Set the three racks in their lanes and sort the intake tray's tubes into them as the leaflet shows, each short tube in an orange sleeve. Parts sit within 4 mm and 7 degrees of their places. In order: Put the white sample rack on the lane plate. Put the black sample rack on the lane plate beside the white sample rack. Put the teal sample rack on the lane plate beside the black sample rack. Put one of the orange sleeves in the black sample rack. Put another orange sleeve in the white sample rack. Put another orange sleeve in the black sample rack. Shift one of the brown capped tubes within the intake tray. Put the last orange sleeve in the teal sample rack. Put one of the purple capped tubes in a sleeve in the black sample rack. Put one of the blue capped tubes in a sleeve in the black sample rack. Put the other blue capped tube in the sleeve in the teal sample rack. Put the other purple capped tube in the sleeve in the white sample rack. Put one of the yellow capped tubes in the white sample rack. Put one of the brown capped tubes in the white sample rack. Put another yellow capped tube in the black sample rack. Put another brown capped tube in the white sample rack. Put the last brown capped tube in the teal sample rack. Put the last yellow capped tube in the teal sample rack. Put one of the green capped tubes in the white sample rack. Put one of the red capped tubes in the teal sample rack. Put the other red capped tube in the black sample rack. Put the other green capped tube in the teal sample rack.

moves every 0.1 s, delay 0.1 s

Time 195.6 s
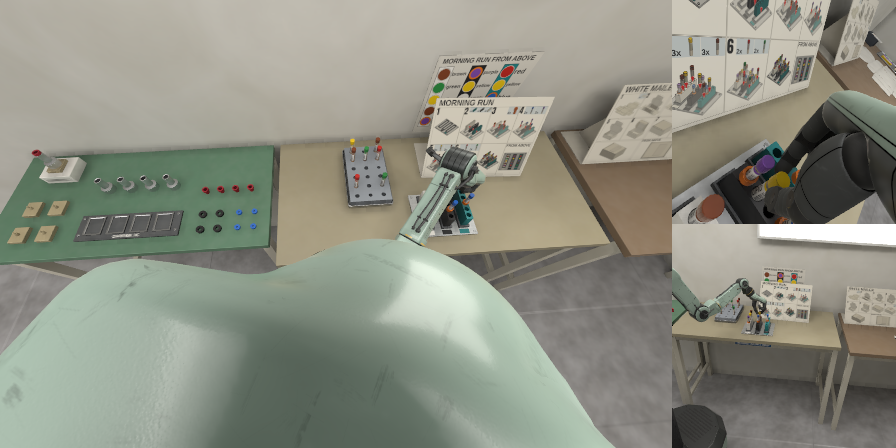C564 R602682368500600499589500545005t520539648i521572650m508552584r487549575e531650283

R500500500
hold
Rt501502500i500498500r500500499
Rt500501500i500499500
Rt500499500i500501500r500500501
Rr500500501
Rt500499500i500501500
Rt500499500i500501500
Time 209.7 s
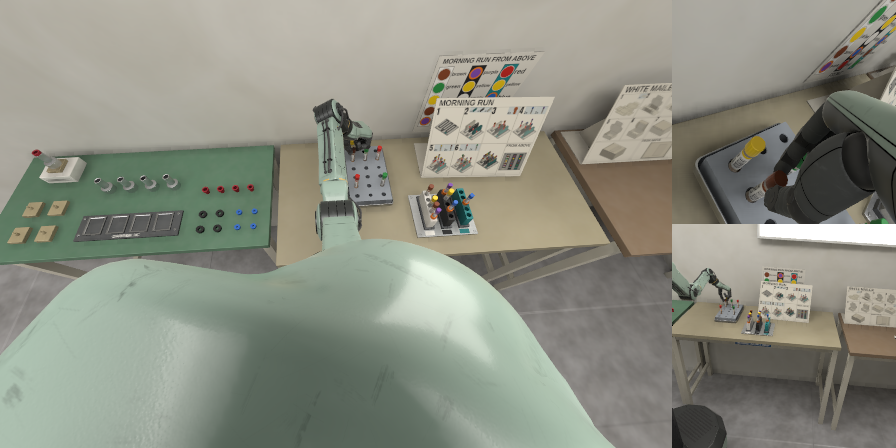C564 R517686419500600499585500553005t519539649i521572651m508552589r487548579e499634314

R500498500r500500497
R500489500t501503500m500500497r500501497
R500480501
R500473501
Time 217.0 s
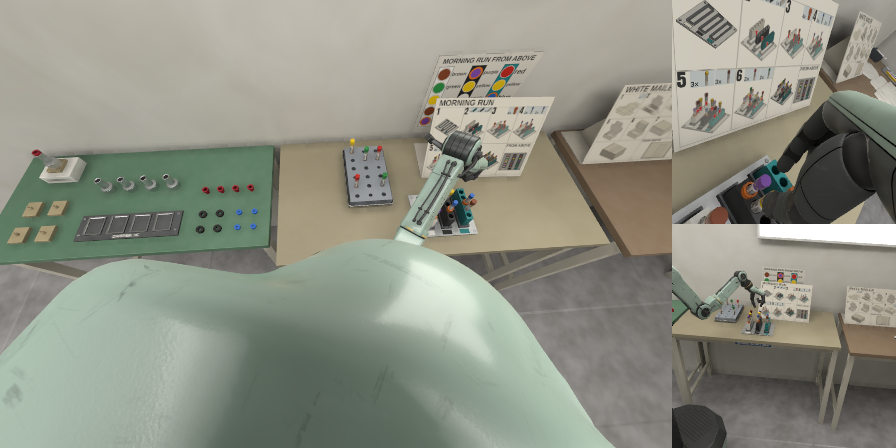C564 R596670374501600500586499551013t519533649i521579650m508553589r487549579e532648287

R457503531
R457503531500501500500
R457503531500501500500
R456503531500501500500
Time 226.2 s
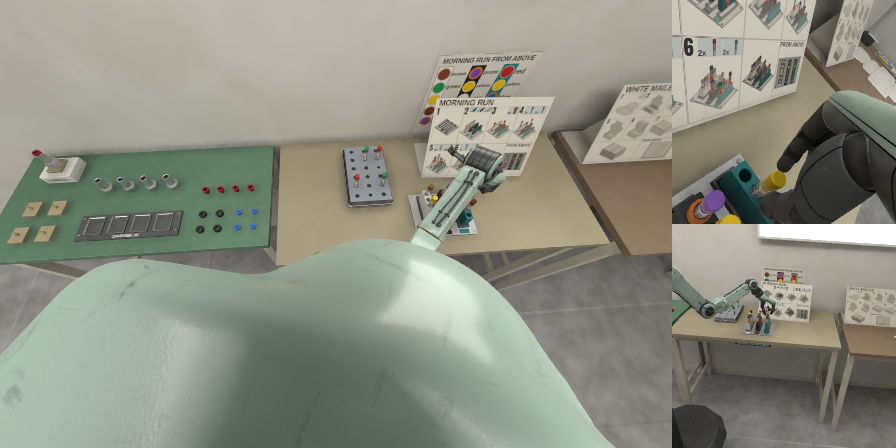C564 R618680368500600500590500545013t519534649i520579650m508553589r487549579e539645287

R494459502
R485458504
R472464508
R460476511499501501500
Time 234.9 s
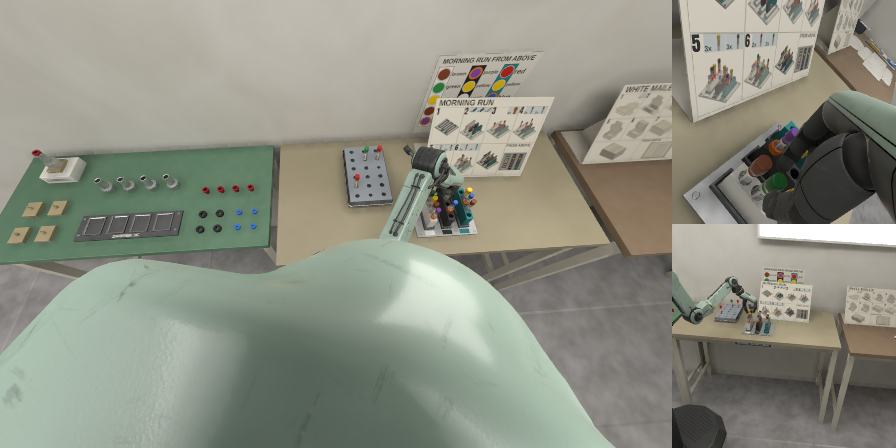C564 R585678367500600500593500537013t519534649i521579650m508552589r487549579e523653281

R490470514
R481479526
R474491535
R469498539
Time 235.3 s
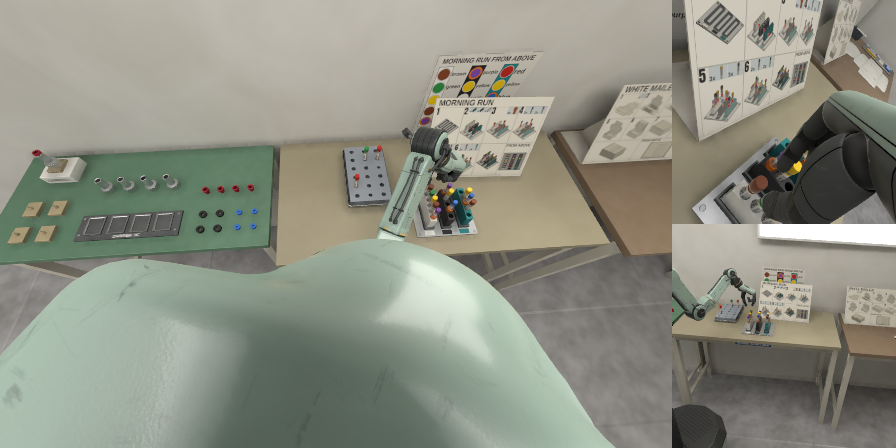C564 R580668373500600500593500537013t519534649i521579650m508552590r487549579e523650288

R469499540
R469499541
R469499540
R468499540
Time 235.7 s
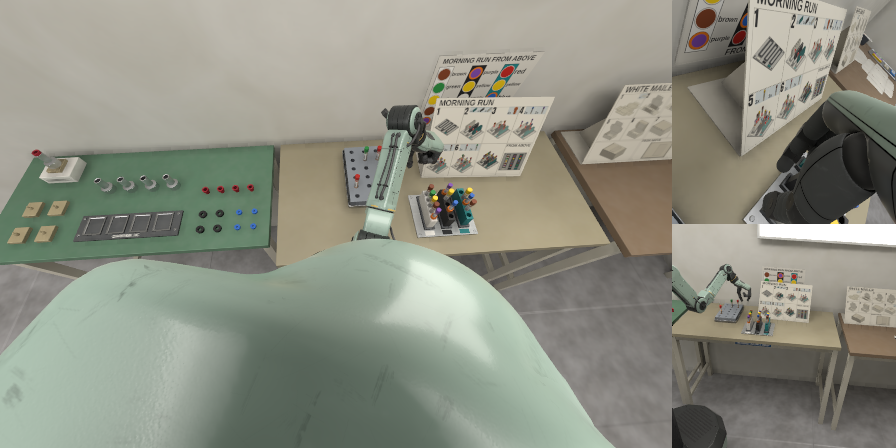C564 R567668391500600499593500537013t519534649i521579650m508552590r487549579e519644300

R469499540
R469499541
R469500539
R473505534
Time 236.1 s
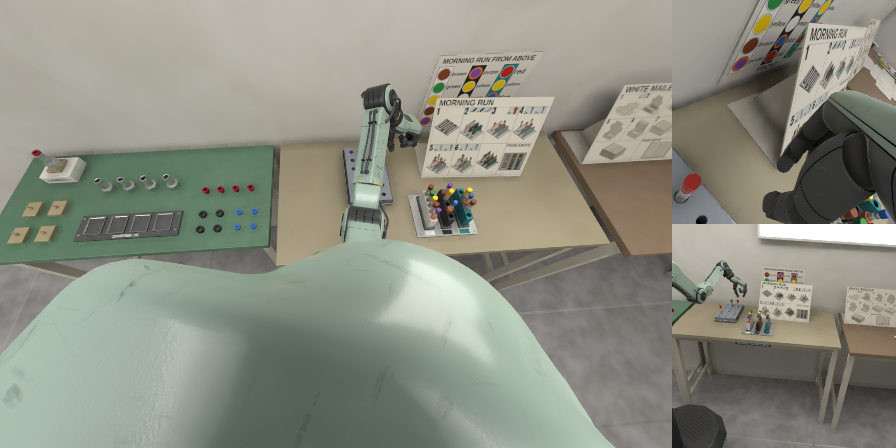C564 R551667411500600499593500537013t519534649i521579650m508552590r487549579e513632316

R479512528
R487516517
R495517507
R499511501
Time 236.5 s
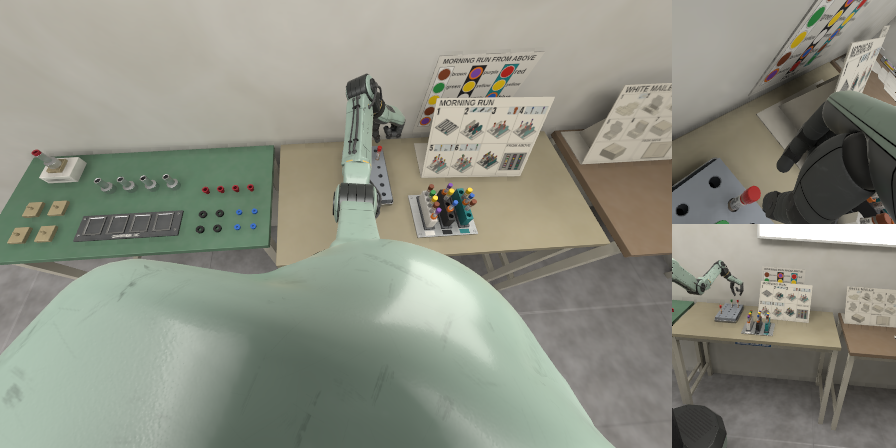C564 R543673421500600499593500537013t519534649i521579650m508552590r487549579e510626321

hold
R501500500
hold
hold
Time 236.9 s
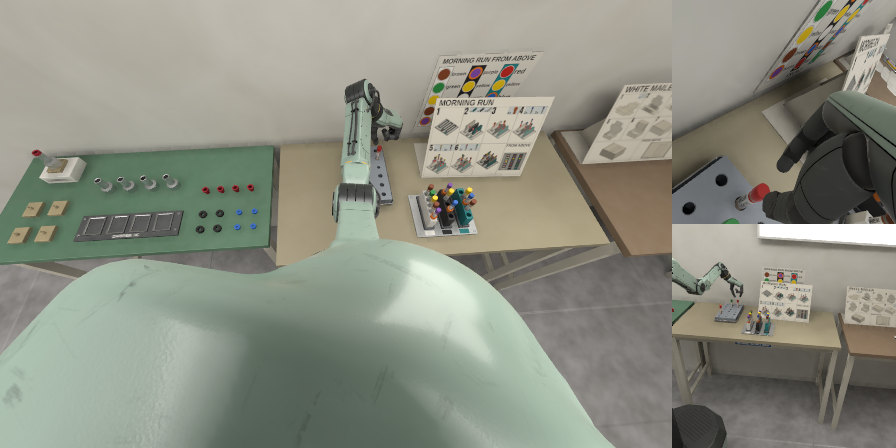C564 R543675422500600500593500537013t519534649i521579650m508552590r487549579e510626321

R500511500
R500522499t500502500i500497500
R500525499t500506500i500494500
R500520500i500494500
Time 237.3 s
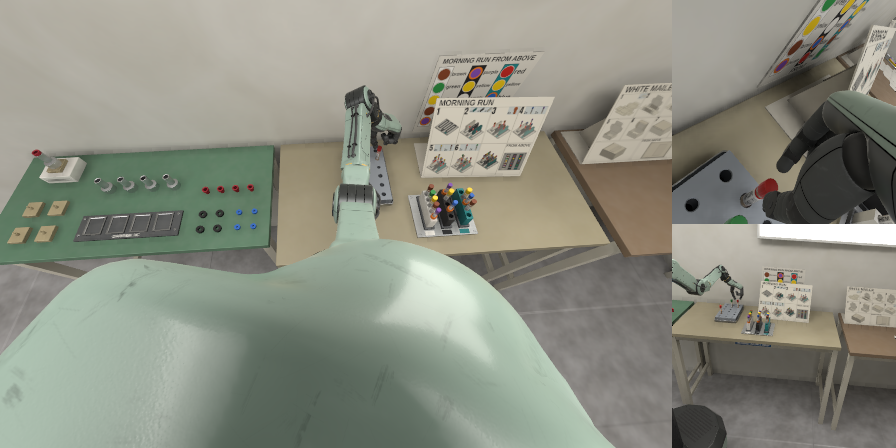C564 R543682422500600499593500537010t519536649i521576651m508552590r487549579e510627321

R500511500t500505500i501493500
R500503499t500505500i501493500
Rt501503499i501496499m500500499
Rt501504498m500500497r500500498
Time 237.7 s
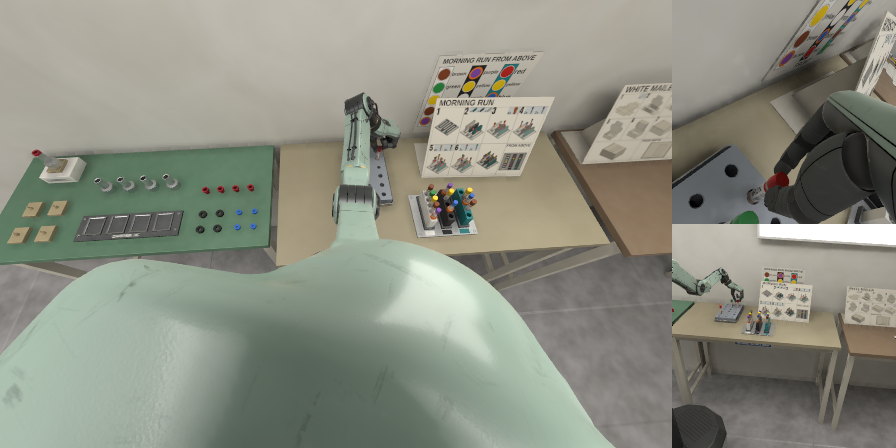C564 R543685422500600500593500537004t519539649i521572651m508552590r487549579e510627321

Rm500500496r500500497
Rt500503499r500500496
R500498500i500496499m500500497
R500489500
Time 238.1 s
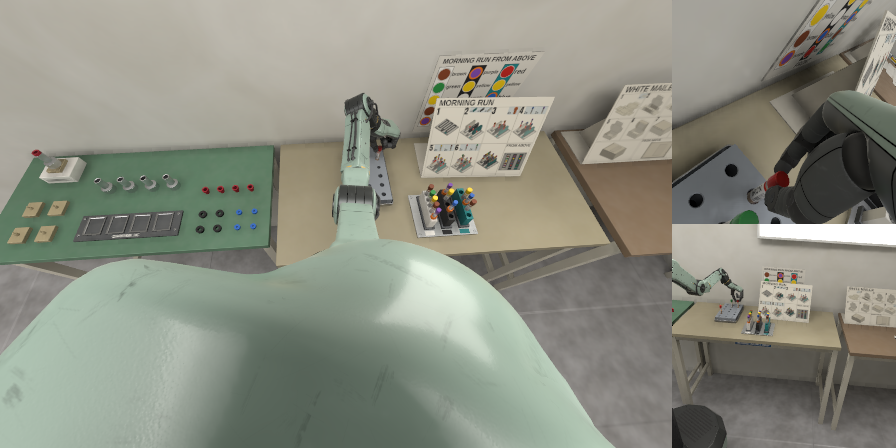C564 R543685422500600500593500537004t519539648i521572651m508552586r487549575e510627320

R500479500
R500472500
R501468500
R504464498
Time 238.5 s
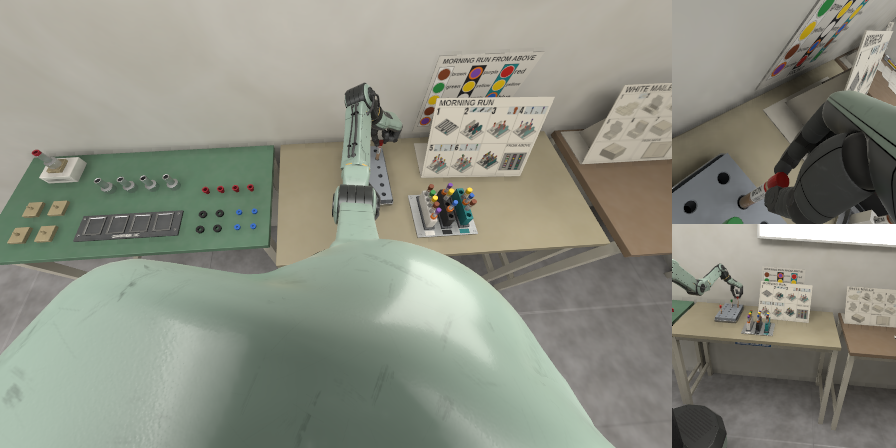C564 R543674422500600500593500537004t519539649i521572651m508552584r487549575e510626321

R509463495
R521475487
R534490480
R542500474
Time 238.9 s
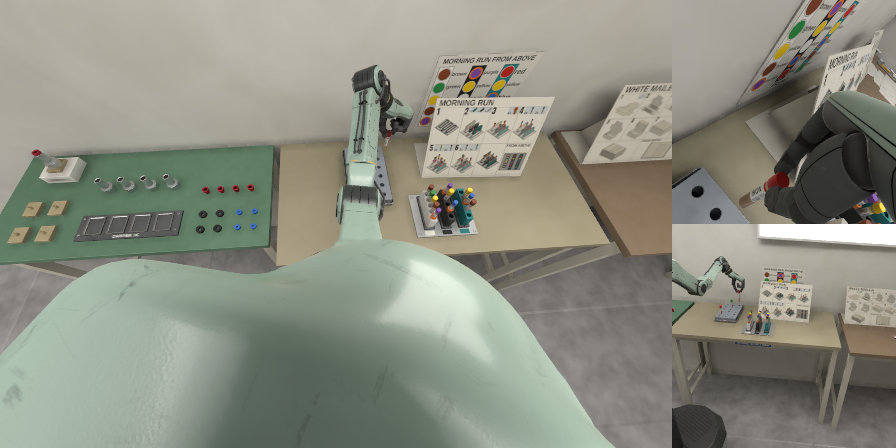C564 R552663416500600500593500537004t519539649i521572651m508552584r487549575e514628319

R546503472
R546504472
R546503472
R546504472
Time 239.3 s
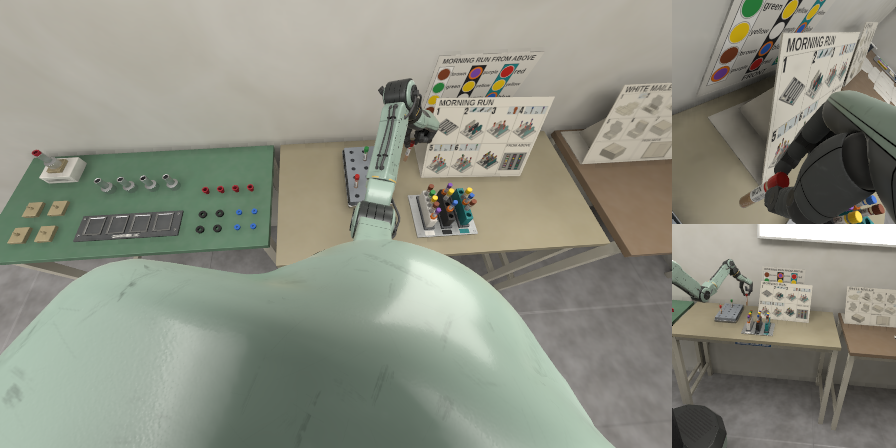C564 R572664404500600500593500537004t519539649i521572651m508552584r487549575e523635310

R546504472
R545503472
R546503471
R545503472
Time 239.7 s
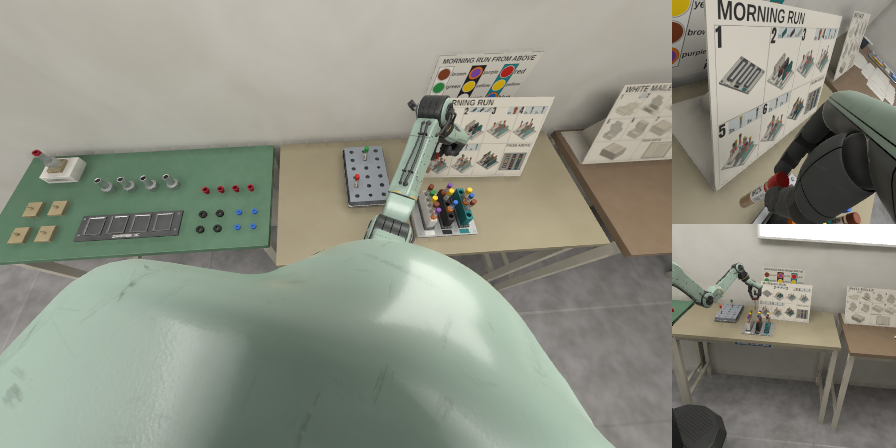C564 R590665393500600500593500537004t519539649i521572651m508552584r487549575e529638305

R545503472
R544504473
R542503474
R532502480
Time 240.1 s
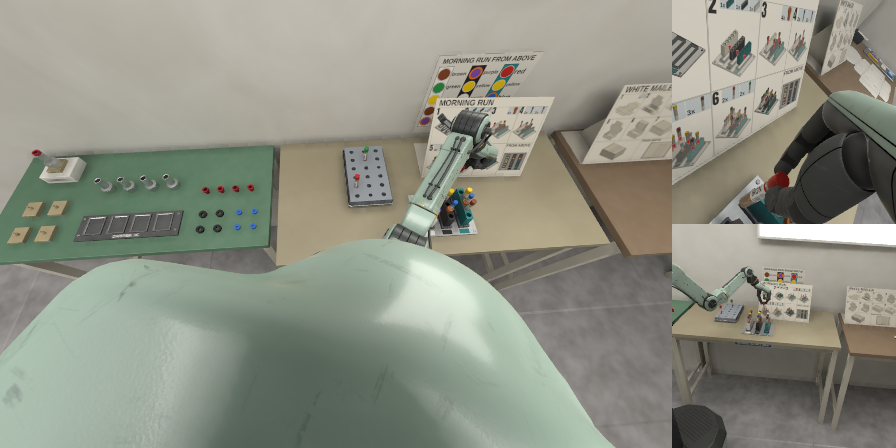C564 R612667379500600500593500537004t519539649i521572651m508552584r487549575e540639297

R521501487
R510501494
R503500498
hold
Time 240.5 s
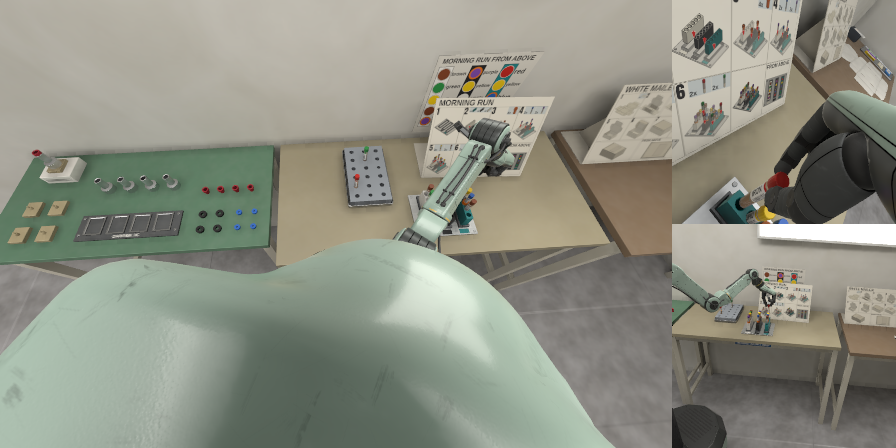C564 R618667376500600500593500537004t519539649i521572651m508552584r487549575e543639295

hold
R500504500
R501507500
R501510500
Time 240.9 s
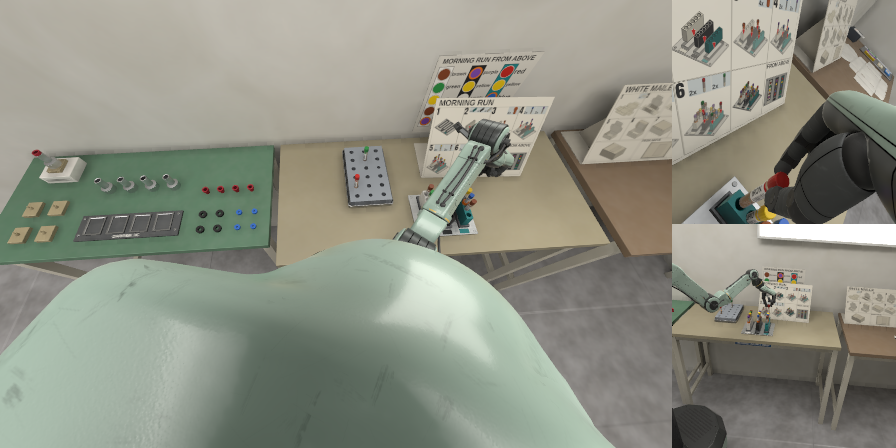C564 R618669375500600500593500537004t519539649i521572651m508552584r487549575e543639295

R500511500
R500512500
R500513500
R499517500
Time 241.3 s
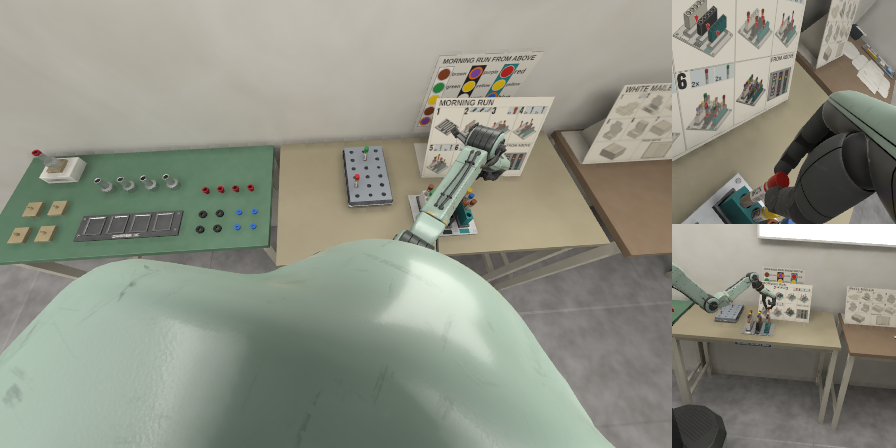C564 R618674376500600500593500537004t519539649i521572651m508552584r487549575e542640294

R499520500
R499517500
R499512499
R500506499
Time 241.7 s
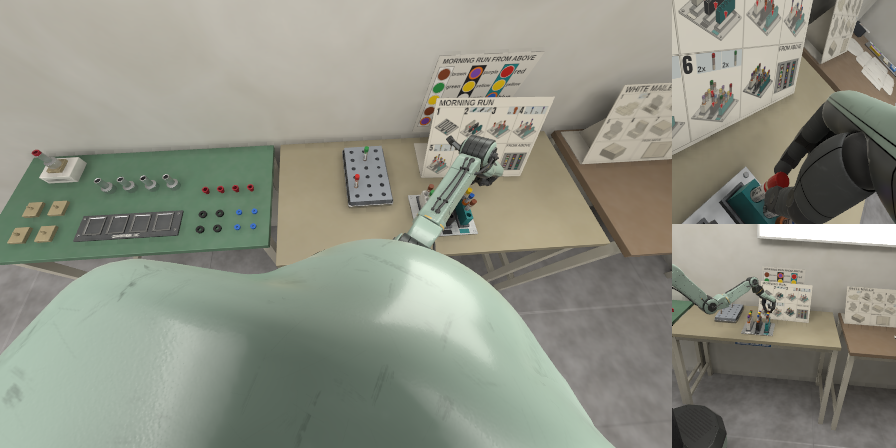C564 R618681375500600500593500537004t519539649i521572651m508552584r487549575e541641293

hold
hold
Rt501503500m500500499r500501499
Ri500498499
Rt500501500i500499500r500499500
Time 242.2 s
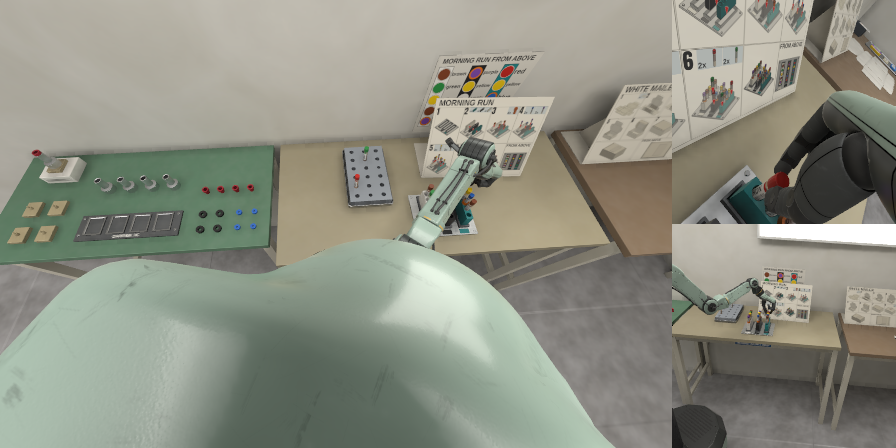C564 R618682375500600500593500537005t519538649i521572651m508552584r487549575e541642293

Rt500500499i500501500m500500501r500499501
Rt500499500
Rt500499500i500501500
Rt500498500i500501500
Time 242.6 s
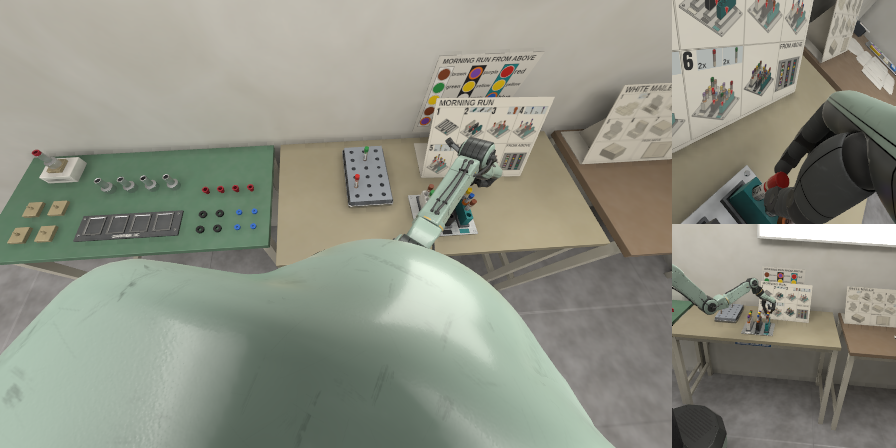C564 R618682375500600500593500537006t519537649i521573651m508552585r487549575e541642293

Rt500497500i500503500
Rt500495500i499506500m500500501r500500501
Rt500497500m500500503r500500503
Rt500499500r500500503
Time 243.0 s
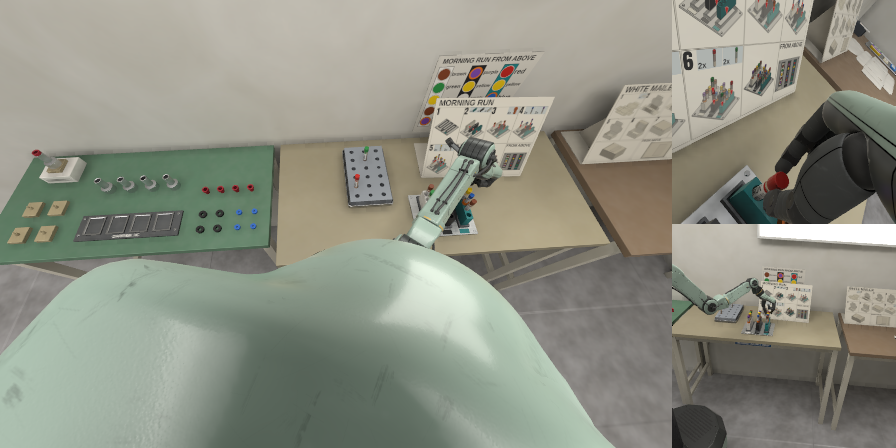C564 R618682375500600500593500537012t519533649i521577651m508552585r487549576e541642293

Rm500500503r500500503
hold
R500498500i500500499
R500488500
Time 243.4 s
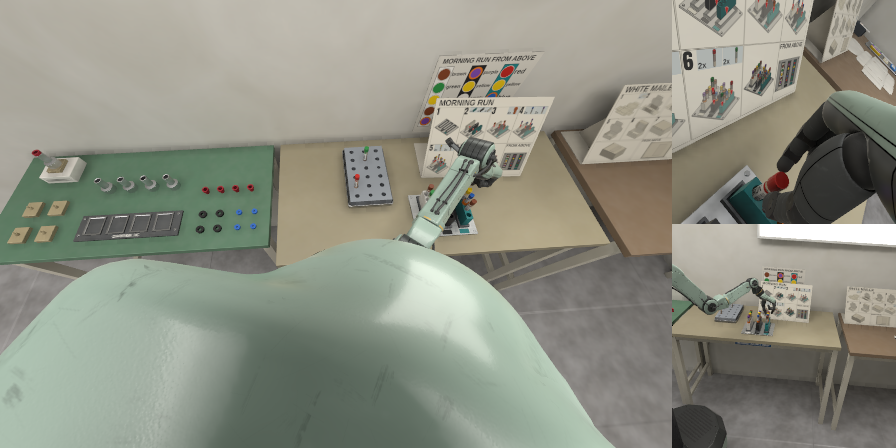C564 R618682375500600500593500537014t519533649i520579651m508552589r487548579e541642293

R498476501
R491466502
R482464502m499500501
R468475503499498500500
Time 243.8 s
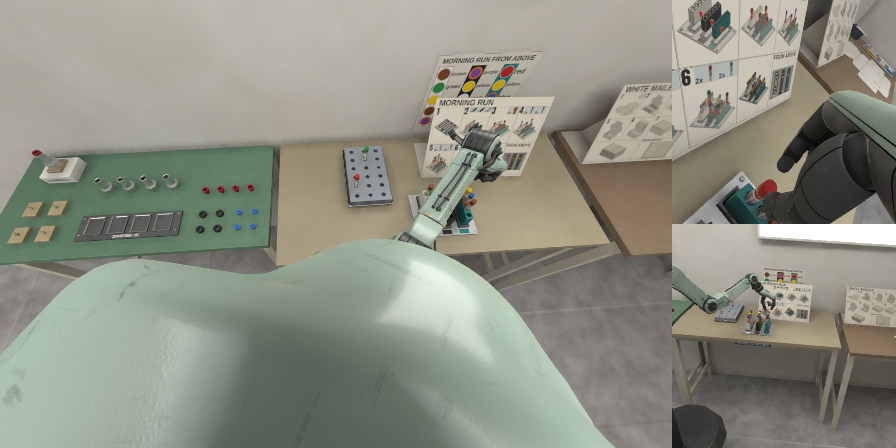C564 R615670376500600500593499537013t519533649i520579650m508552589r487548579e540641295

R454489505499497501500
R447498506499497501500
R446502506500497500500
R446505506500497501500
